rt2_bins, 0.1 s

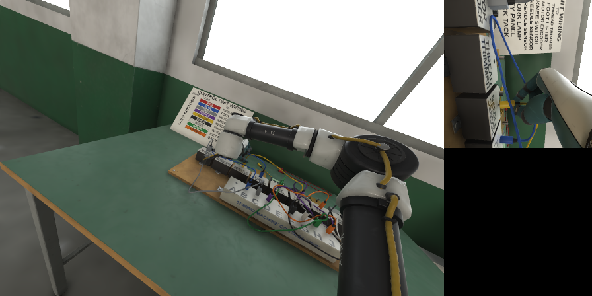R 472 -628 100, -40 -68 -61, 74 -64 23, 0, tips 9 44 122, 15 59 127, 6 45 62, -10 43 56, -22 42 51. Base. Head -52 10. Camera 263 -73 374, 48 -78 -40, -72 -61 33

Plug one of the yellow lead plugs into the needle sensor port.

0 128 128 128 128 128 128 255 128 128 128 128 128 128 128 128 128 128 128 128 128 128 128 128 128 128 128 128
